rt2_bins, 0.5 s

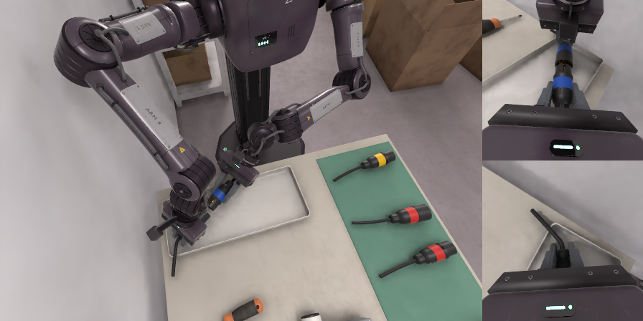R 496 -452 29, 8 -38 -92, -88 -46 11, 23. L 423 -306 41, 32 -76 -57, -88 -45 11, 35. Camera 728 -309 757, -47 12 -87, 37 93 -7

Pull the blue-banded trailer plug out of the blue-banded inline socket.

0 128 128 125 127 127 128 162 149 191 159 128 125 114 255
